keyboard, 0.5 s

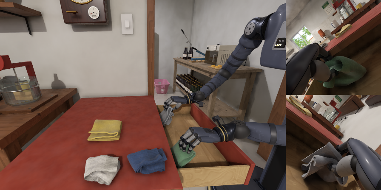R 153 398 772, -65 76 -2, -76 -65 -4, 9, tips 15 36 124, 22 60 126, 4 60 125, -13 54 121, -27 55 109. L 163 398 440, -64 77 -2, 77 64 3, 8, tips 14 -35 125, 21 -57 126, 4 -59 126, -12 -56 122, -28 -52 109. Base. Camera 1161, -1 35 94, 100 3 0

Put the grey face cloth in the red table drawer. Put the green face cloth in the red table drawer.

R> d4 f2 l1 x9 L> d3 f2 s1 l1 x8
